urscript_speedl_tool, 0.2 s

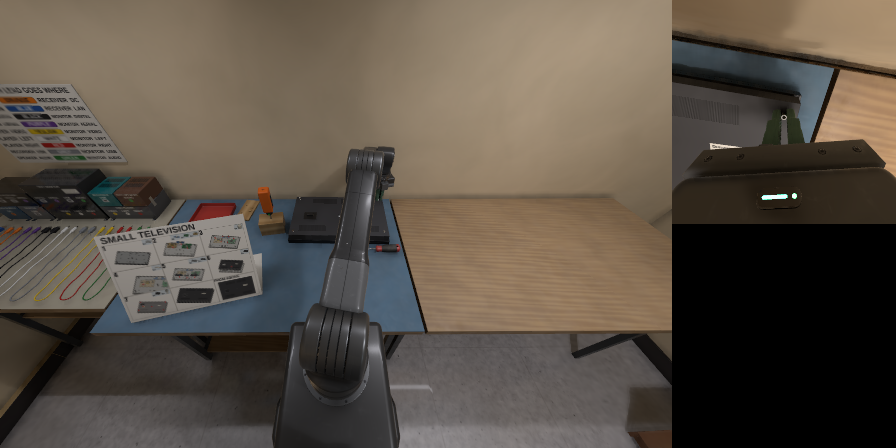R 210 692 873, 0 100 0, 97 0 25, 8. Base. Head 0 45. Camera 757, 0 71 71, 100 0 0

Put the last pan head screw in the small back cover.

speedl(in_tool([0.000, 0.000, 0.000, 0.00, 0.00, 0.00]), a=5)
rq_move(213)
set_base([0.000, 0.000, 0.00])
set_head([0.00, 0.00])
